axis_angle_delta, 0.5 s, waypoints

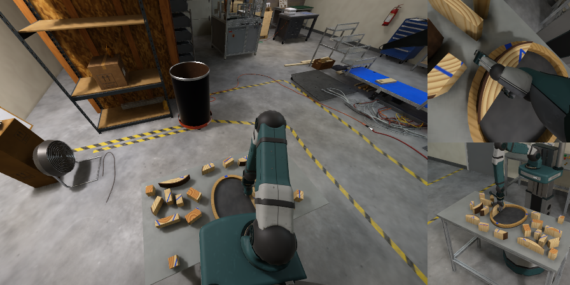R 407 -88 42, 59 8 -80, -79 -10 -60, 0, tips 104 55 65, 22 51 76, 5 52 80. Base. Camera 17 164 976, 65 -8 -76, -12 -99 0

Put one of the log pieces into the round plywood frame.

position: 0.0 0.1 3.9; rotation: 0.02 -0.06 1.00 0.2; thumb: 0.2 0.2 -0.6; index: 0.0 0.1 0.0; middle: 0.0 0.0 0.0
